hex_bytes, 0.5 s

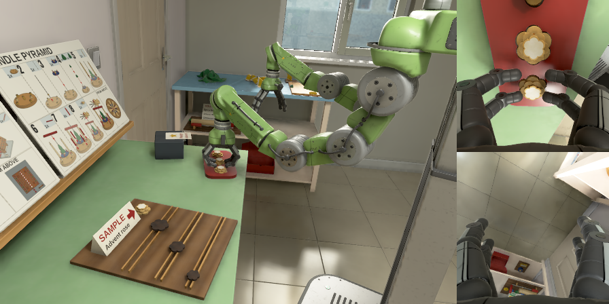R 212 436 1491, 0 100 0, -92 0 -38, 126, tips 18 -74 147, 18 74 147, -18 74 147, -18 -74 147. L 0 544 1091, 0 100 -1, 99 0 11, 30, tips 19 23 131, 18 -23 130, -18 -22 130, -18 22 131. Base. Camera 566, 2 41 91, 100 -5 0

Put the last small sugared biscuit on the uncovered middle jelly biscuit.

8008008008008008000008008008008008008008008008008008008007FB7FC5A8800800800C0B800800800800800800800800800800800800800800800
